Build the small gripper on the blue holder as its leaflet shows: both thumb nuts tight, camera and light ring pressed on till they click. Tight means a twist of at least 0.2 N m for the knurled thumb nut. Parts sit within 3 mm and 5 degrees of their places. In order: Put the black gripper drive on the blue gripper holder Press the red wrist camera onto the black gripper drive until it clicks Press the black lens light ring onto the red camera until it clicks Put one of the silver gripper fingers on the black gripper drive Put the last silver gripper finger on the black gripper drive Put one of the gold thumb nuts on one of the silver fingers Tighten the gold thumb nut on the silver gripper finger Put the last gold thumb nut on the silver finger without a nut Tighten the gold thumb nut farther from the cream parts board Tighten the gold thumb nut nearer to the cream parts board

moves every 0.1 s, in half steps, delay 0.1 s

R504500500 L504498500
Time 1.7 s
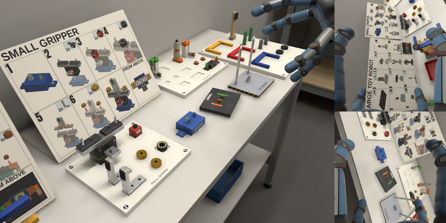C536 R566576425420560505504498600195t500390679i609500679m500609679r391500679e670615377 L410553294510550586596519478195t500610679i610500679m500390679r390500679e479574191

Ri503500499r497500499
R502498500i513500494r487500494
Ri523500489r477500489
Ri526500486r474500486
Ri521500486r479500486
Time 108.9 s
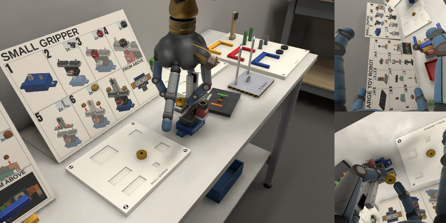C536 R504605412499600500402499519030t500475679i638500664m500525679r363500664e606540436 L410553294510550586596519478195t500610679i610500679m500390679r390500679e479574191

R502498500500422500500t500505500m500495500
R502498500500488500500t500504500m500495500e494496499
R502498500500560500500t500503499i499500501m500496498r501500501
R504500500500590500500t500503498i496500503r506500505e495516494
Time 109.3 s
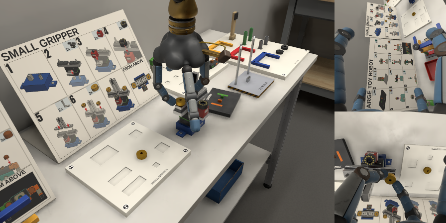C536 R504605412500600500400500490021t500480680i646500658m501520679r355500658e606537437 L409553294510550586596519478195t500610679i610500679m500390679r390500679e479574191

R504500500500594500500i494500505r508500506
R502498502500592500500i495500504r508500506e495518494
R502498500500592500500i493500506m498497498r507500505
R502498500500592500500i493500505e495522492
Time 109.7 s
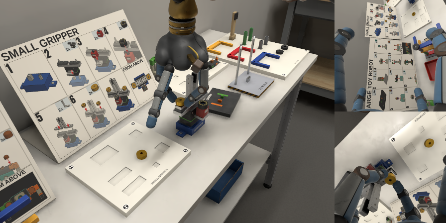C536 R504605412500600500419500559021t500480679i640500663m501520678r363500664e606541436 L410553294510550586596519478195t500610679i610500679m500390679r390500679e479574191

R502498500500592500500i496500503r504500503
R504498500500592500500e495520492
R504498500500592500500i498500501r502500502
R504498502500578500500t500502499i498500501r501500501e495514494
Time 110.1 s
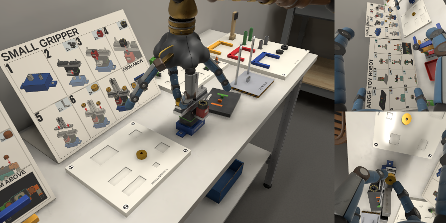C536 R504605411500600500478500598021t500480679i635500667m500521678r367500668e605546435 L410553294510550586596519478195t500610679i610500679m500390679r390500679e479574191

R504498502500512500500t500501500i499500500m500499500r500500499
R502498500500442502500t500499500i502500499m500501500r499500499
R502498500500410502500t500499500m500502500e494478505
R504498500500406500500t500498500m500502500
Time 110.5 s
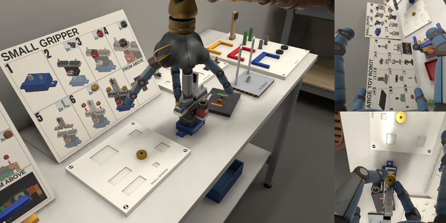C536 R503605411499600500472500596023t500479679i635500667m500522679r367500667e606547434 L410553294510550586596519478195t500610679i610500679m500390679r390500679e479574191

R504498500500408500500t500497500m500503500e496478504
R504500500500408500500
R502498502500408502500t500498500i504500497r496500497e494482503
R502498500500408502500i507500494r492500494
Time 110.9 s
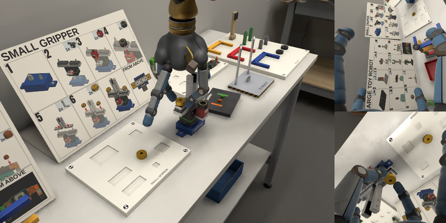C536 R504605411500600500415500552029t500476679i635500667m500524678r366500667e606542436 L410553294510550586596519478195t500610679i610500679m500390679r390500679e479574191

R504498500500408500500t500504500i510500491m500497500r488500491e494480503
R502500500500408500500t500505500m500496500
R502498500500422500500t500505500i505500496m500496500
R504498500500488500500t500504500m500495500e494496499
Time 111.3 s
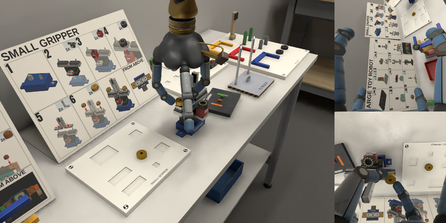C536 R504605412500600500401500484023t500479679i645500658m500522679r354500658e606537437 L410553294510550586596519478195t500610679i610500679m500390679r390500679e479574191

R502498500500560500500t500502499i499500501m500498499r501500500
R502498500500590500500t500503498i494500505m500496498r504500503e495516494
R504500500500592500500i493500506r505500504
R502498500500592500500t500505498i492500506m499496498r507500505e495518494
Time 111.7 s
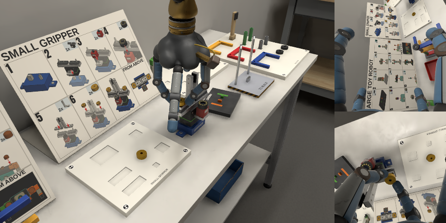C536 R504605412500600500403500526021t500480679i643500660m501521679r357500659e606539436 L410553294510550586596519478195t500610679i610500679m500390679r390500679e479574191

R502498500500592500500i492500506r507500505
R502498500500592500500i494500505r506500505e493520493
R502498502500592500500t500504498i496500503
R504498502500592500500i497500502r504500503e499520494
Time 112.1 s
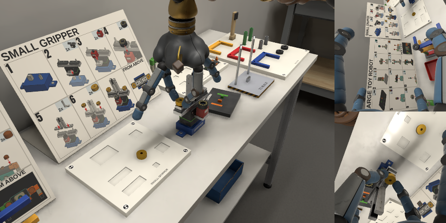C536 R504605411500600500445500583021t500480679i635500667m500521679r364500665e605543435 L410553294510550586596519478195t500610679i610500679m500390679r390500679e479574191

R504498500500592500500i499500500r504500503
R502498500500586500500i499500500e495520492
R502498500500552500500
R504498502500516500500
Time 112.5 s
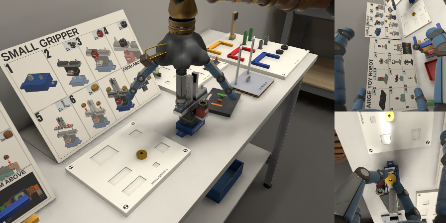C536 R504605411500600500508500600021t500480679i632500668m501521679r368500668e605548434 L409553294510550586596519478195t500610679i610500679m500390679r390500679e479574191

hold
hold
R502498500500460502500t500503499m498497499
R502498500500420502500t500501500m499499500e494478505
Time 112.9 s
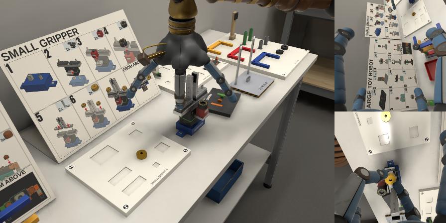C536 R504605411500600500506500600021t500480679i632500668m500521679r368500669e605548434 L409553294510550586596519478195t500610679i610500679m500390679r390500679e479574191

R504498502500408500500t500499500m501500500
R504498502500408500500t500498500m502501500e494476505
R502498500500408502500t500498499m502502499
R502498500500408502500t500498499m501503499e498480504
